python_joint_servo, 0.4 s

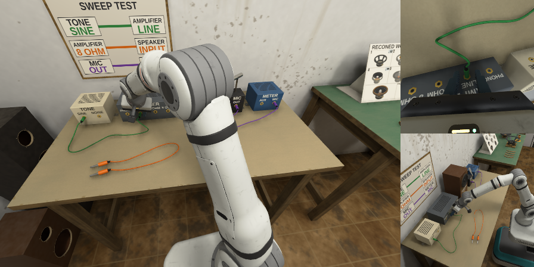R joints -25 24 94 -10 30 40, 666 264 881, 52 15 -84, 7 97 21, 34. Torso joints 294. Base. Camera 5 131 1331, 71 -17 -68, -23 -97 0
arm.servo_j([-0.440, 0.424, 1.644, -0.178, 0.521, 0.704])
arm.gripper.move(0.034)
torso.move(0.294)
base.move(0.000, 0.000, 0.000)

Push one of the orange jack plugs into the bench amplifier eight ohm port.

arm.servo_j([-0.458, 0.293, 1.759, 0.158, 0.551, 0.061])
